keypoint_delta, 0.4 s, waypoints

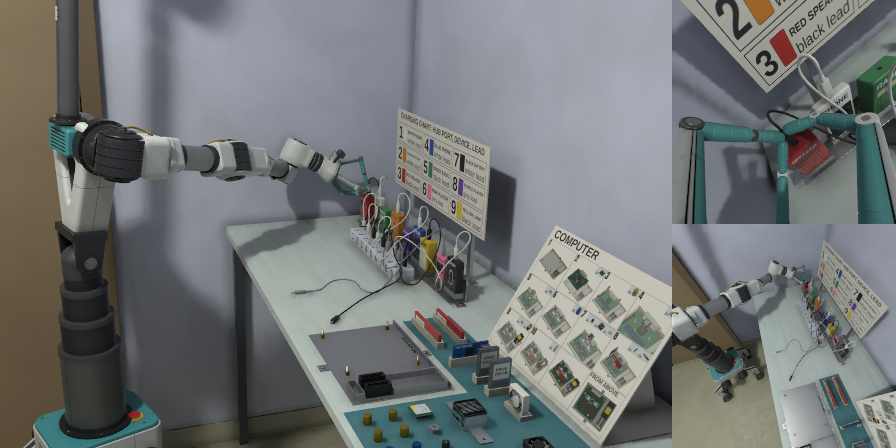R 131 686 2447, 87 47 15, -35 81 -47, 5, tips 0 -6 167, 14 -2 168, -7 2 166. Base. Camera 796, 0 31 95, 100 -1 0

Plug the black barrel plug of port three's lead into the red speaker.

R501500502508483511492517491t500487501i505510499m490509502 B500500500
